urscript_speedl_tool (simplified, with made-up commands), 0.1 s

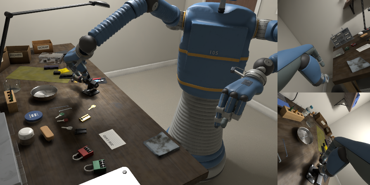R -299 618 1276, 17 90 41, -81 -11 58, 12, tips 27 48 198, 29 101 200, 11 70 119, -18 65 106. L 372 578 813, -30 90 -32, 62 44 65, 25, tips 27 -39 198, 27 -111 200, 11 -70 120, -18 -65 107. Camera 763, 3 49 87, 100 -6 0

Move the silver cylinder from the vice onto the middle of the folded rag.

right: speedl(in_tool([0.003, -0.005, 0.030, 0.00, 0.00, 0.00]), a=5)
right: rq_move(235)
right: set_thumb([0.000, 0.000, 0.000])
right: set_index([0.000, 0.000, 0.000])
right: set_middle([0.000, 0.000, 0.000])
right: set_ring([0.000, 0.000, 0.000])
left: speedl(in_tool([-0.003, 0.000, 0.000, 0.00, 0.00, 0.00]), a=5)
left: rq_move(212)
left: set_thumb([0.000, 0.000, 0.000])
left: set_index([0.000, 0.000, 0.000])
left: set_middle([0.000, 0.000, 0.000])
left: set_ring([0.000, 0.000, 0.000])
